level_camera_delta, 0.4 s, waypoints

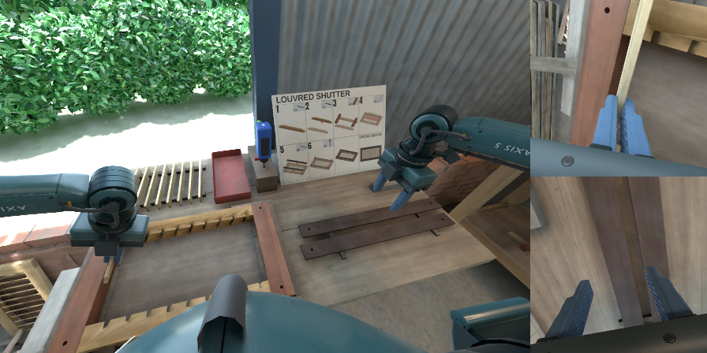R 324 389 341, 0 100 -1, 23 0 -97, 60. L -335 419 192, -42 90 -12, 87 44 21, 6. Base. Head -9 43. Camera 495, 0 68 73, 100 0 0

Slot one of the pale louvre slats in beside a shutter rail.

R500500500 L545508435494500517494 B500500500
